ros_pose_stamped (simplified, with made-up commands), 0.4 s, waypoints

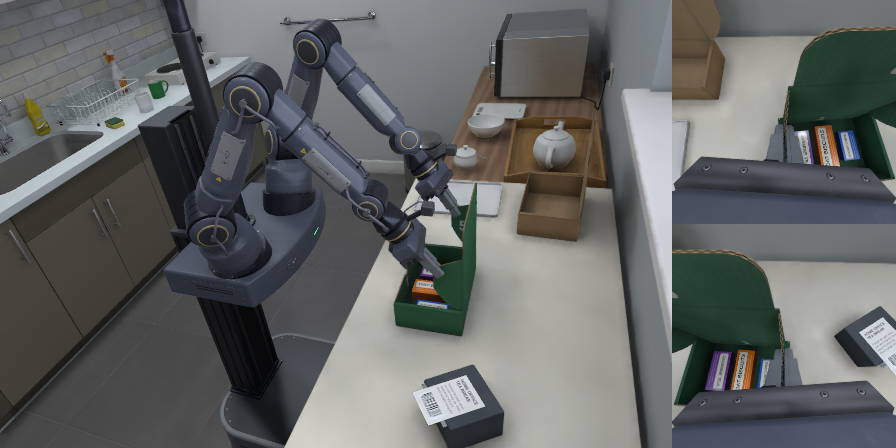R 564 -118 192, 57 10 -82, 17 -98 0, 2. L 559 123 192, 57 -8 -82, -14 -99 0, 2. Base. Camera 764 -940 899, -38 74 -55, 92 37 -14
right_pose: {position: {x: 0.5638, y: -0.1182, z: 0.1923}, orientation: {x: -0.949, y: -0.083, z: -0.303, w: 0.027}}
right_gripper: {position: 0.0019}
left_pose: {position: {x: 0.5591, y: 0.1231, z: 0.1921}, orientation: {x: 0.951, y: -0.065, z: 0.301, w: 0.020}}
left_gripper: {position: 0.0022}
base: {forward: 0.0000, left: 0.0000, turn_left: 0.000}

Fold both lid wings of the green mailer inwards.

right_pose: {position: {x: 0.5612, y: -0.1063, z: 0.1863}, orientation: {x: -0.942, y: 0.016, z: -0.334, w: -0.001}}
right_gripper: {position: 0.0004}
left_pose: {position: {x: 0.5573, y: 0.1116, z: 0.1861}, orientation: {x: 0.943, y: 0.033, z: 0.332, w: -0.011}}
left_gripper: {position: 0.0000}
base: {forward: 0.0004, left: 0.0007, turn_left: 0.000}
